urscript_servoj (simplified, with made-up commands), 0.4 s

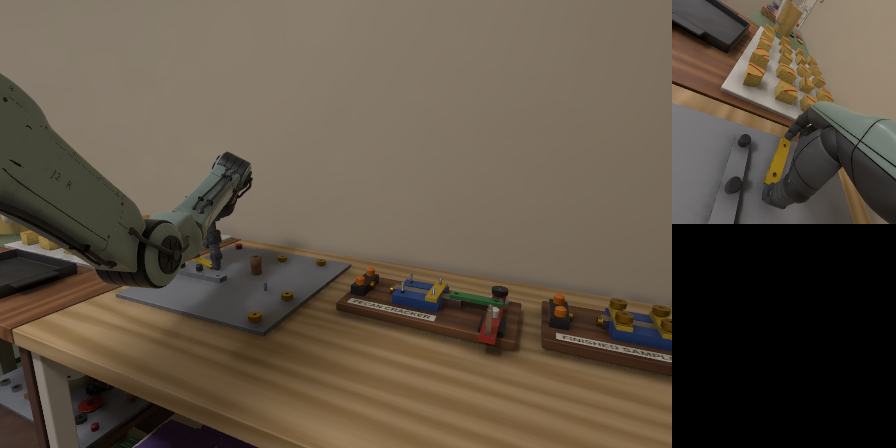R joints -16 41 69 29 -87 -50, 709 295 27, 0 0 -100, 33 94 0, 58, tips 19 3 148, 20 109 150, 8 52 89, -13 48 79. Torso joints 577. Base. Camera -17 -432 362, 87 43 -24, 44 -90 0
servoj([-0.2773, 0.7229, 1.2071, 0.5145, -1.5259, -0.8709])
rq_move(126)
set_thumb([0.019, 0.003, 0.148])
set_index([0.020, 0.109, 0.150])
set_middle([0.008, 0.052, 0.089])
set_ring([-0.013, 0.048, 0.079])
set_torso([0.577])
set_base([0.000, 0.000, 0.0000])

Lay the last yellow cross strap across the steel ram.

servoj([-0.2769, 0.7222, 1.2046, 0.5159, -1.5228, -0.8727])
rq_move(163)
set_thumb([0.019, 0.012, 0.149])
set_index([0.020, 0.102, 0.151])
set_middle([0.008, 0.052, 0.085])
set_ring([-0.013, 0.048, 0.075])
